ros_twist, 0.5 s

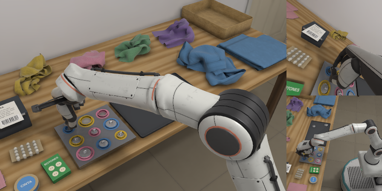R 771 52 827, -1 0 -100, 95 -32 -1, 0, tips 25 52 154, 26 80 157, 9 63 91, -15 60 82, -31 59 74. Camera 138 383 1529, 50 -57 -65, -74 -67 2

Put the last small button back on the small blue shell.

twist: {linear: {x: -0.003, y: 0.000, z: -0.031}, angular: {x: 0.00, y: 0.00, z: 0.00}}
gripper: {position: 0.000}
thumb: {thumb_x: 0.000, thumb_y: 0.000, thumb_z: 0.000}
index: {index_x: 0.000, index_y: 0.000, index_z: 0.000}
middle: {middle_x: 0.000, middle_y: 0.000, middle_z: 0.000}
ring: {ring_x: 0.000, ring_y: 0.000, ring_z: 0.000}
little: {little_x: 0.000, little_y: 0.000, little_z: 0.000}
